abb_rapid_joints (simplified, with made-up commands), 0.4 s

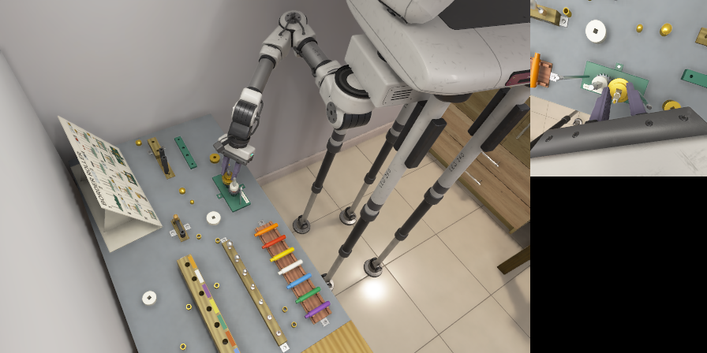R joints 88 96 -103 143 -101 58 13, 575 -39 78, 25 24 -94, 69 -73 0, 28. Torso joints 587. Base. Camera 761 652 1056, -25 -54 -81, -95 29 10
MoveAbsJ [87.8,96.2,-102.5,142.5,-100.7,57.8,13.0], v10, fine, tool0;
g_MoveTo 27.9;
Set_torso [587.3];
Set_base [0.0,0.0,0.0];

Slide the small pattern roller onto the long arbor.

g_MoveTo 42.9;
